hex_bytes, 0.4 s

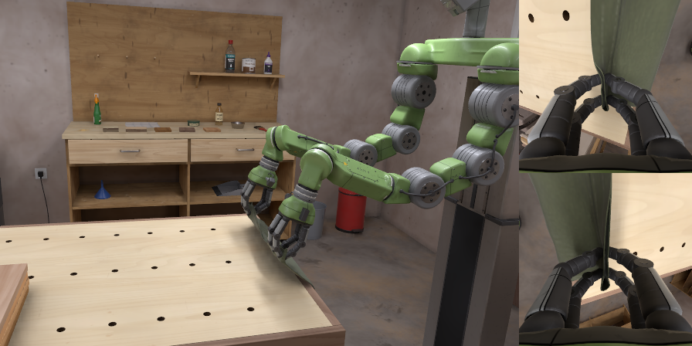R -7 503 1434, -33 94 -9, -90 -35 -26, 0, tips 18 -9 147, 18 7 148, -18 6 148, -18 -10 147. L 79 502 1124, -33 94 -9, 90 35 25, 0, tips 20 4 147, 18 -10 147, -18 -7 147, -18 8 148. Base. Camera 1478, 1 25 97, 100 -5 0

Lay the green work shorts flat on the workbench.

8038758958177FC800FFF8008008008008008008008008008008008008017828977E68027FFFFF800800800800800800800800800800800800800800800
